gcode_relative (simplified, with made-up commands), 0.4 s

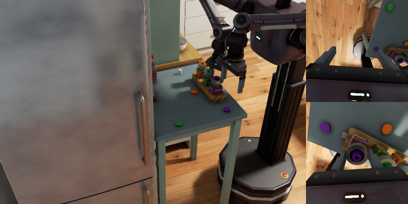R 345 -90 996, 0 1 -100, 41 -91 -1, 56. L 488 217 1195, 0 0 -100, 0 -100 0, 110. Base. Camera 1314 1222 2058, -32 -73 -60, -91 42 -3

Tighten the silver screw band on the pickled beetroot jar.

T1 G91 G1 X0.0 Y-0.5 Z-0.7 A0.0 B0.0 C-46.1 S46.5
